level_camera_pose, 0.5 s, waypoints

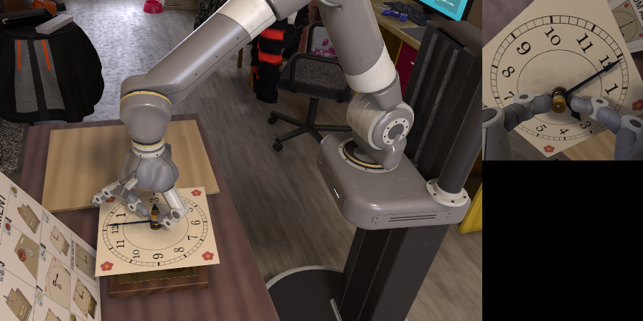R -138 678 704, 0 100 0, -89 0 45, 22, tips 0 -25 158, 30 125 157, 0 21 160, -30 122 159. Base. Camera 1640, 4 59 81, 100 -7 0
R466669426500600500411500545022t500500500i500500500m500500500r500500500 B500500500

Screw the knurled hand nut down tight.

R465669422500600500411500545020t500503499i500500501r500503497
